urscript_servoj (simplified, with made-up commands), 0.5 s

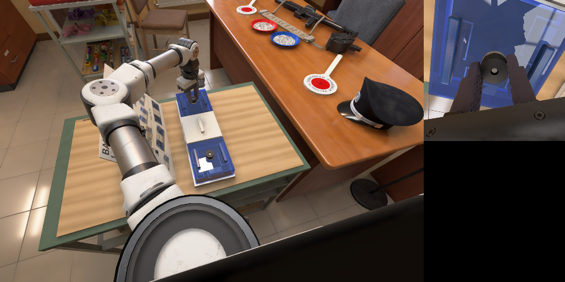R joints -26 93 102 70 82 80 106, 858 -97 103, -1 0 -100, -50 86 0, 29. Torso joints 608. Base. Camera 239 -19 668, 54 -15 -83, -26 -97 0
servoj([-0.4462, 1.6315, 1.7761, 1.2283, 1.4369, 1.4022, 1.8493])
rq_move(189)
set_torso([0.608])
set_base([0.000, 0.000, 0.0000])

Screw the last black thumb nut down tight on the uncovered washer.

servoj([-0.4460, 1.6364, 1.7731, 1.2271, 1.4349, 1.4055, 1.8615])
rq_move(154)
set_base([0.000, 0.000, -0.0001])
